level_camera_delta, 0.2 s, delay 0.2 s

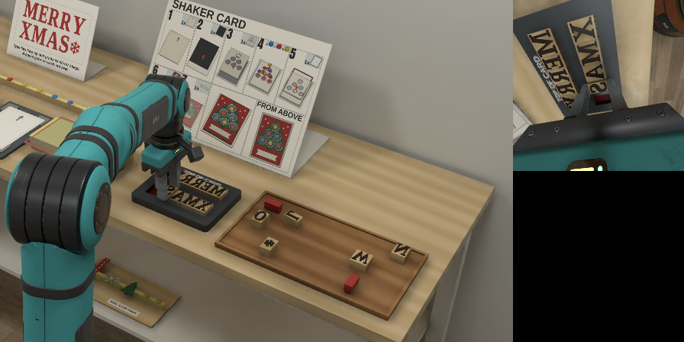R -136 1086 1398, 1 100 2, -50 2 -86, 33. Camera 1923, 2 59 80, 100 -4 0

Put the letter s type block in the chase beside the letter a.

R503507499497500502514
